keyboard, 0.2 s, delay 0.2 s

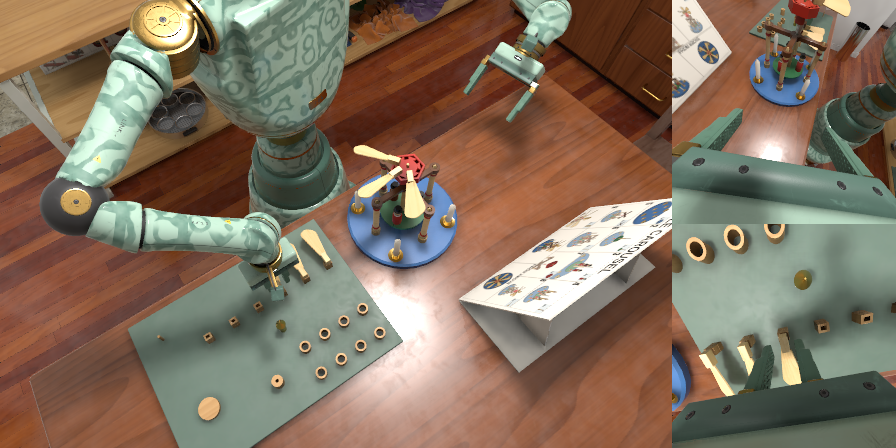R -177 943 368, 2 100 -2, -84 0 -55, 30. L 314 820 753, -56 63 -54, -69 0 72, 110. Base. Camera 1765, -4 88 48, 100 5 0

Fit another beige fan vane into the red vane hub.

R> f2
